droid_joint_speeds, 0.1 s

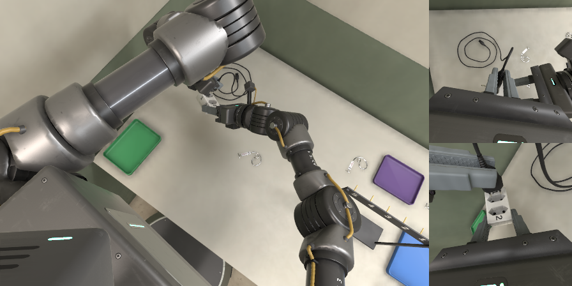R joints 57 -9 -83 49 -41 10 -99, 493 235 944, -11 80 -59, 77 -31 -56, 45. L joints 99 -15 139 113 62 -39 156, 546 263 1002, 52 -25 -82, -32 -94 8, 13. Torso joints 895. Base. Camera 190 1 1770, 25 17 -95, 66 -75 4

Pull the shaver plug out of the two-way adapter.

[0.00, 0.00, 0.00, 0.00, 0.00, 0.00, 0.00, 0.68, 0.01, -0.01, -0.01, 0.01, 0.01, 0.01, 0.00, 1.00, 0.000, 0.000, 0.000, 0.00]
